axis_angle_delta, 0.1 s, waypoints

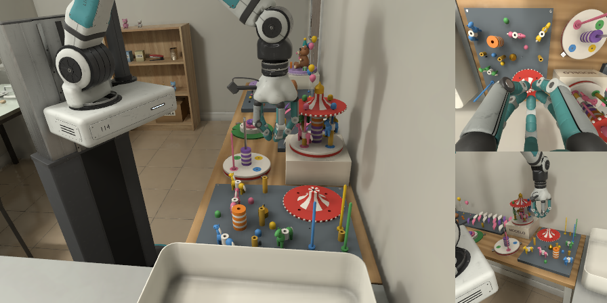R 545 175 201, -1 0 -100, 43 90 -1, 16, tips 0 -16 146, 16 -5 147, 10 13 147, -9 13 147, -15 -5 147. Base. Camera 908 -453 533, -56 69 -46, 79 61 -7

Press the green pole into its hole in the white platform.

position: 11.0 -4.0 -1.4; rotation: -0.28 -0.66 -0.70 0.6; gripper: 1.7; thumb: 0.0 -0.1 -0.1; index: 0.0 0.0 0.0; middle: 0.0 0.0 0.1; ring: 0.0 0.0 0.1; little: 0.0 0.0 0.0
base: 0.0 0.0 0.0
